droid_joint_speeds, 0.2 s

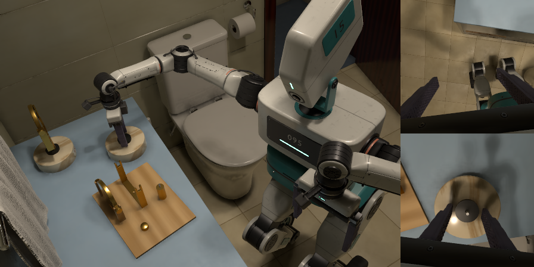R joints 119 89 -109 83 -91 99 -152, 364 -607 823, 0 0 -100, -57 -82 0, 63. L joints 147 50 -108 117 -46 98 -115, 312 204 1004, 0 0 -100, 0 -100 0, 128. Torso joints 205. Base. Camera 838 450 1928, -43 -55 -72, -71 70 -11

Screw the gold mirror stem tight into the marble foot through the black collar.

[0.09, -0.06, 0.18, 0.06, 0.01, 0.27, 0.12, 0.63, 0.00, 0.00, 0.00, 0.00, 0.00, 0.00, 0.00, 0.00, 0.000, 0.000, 0.000, 0.00]
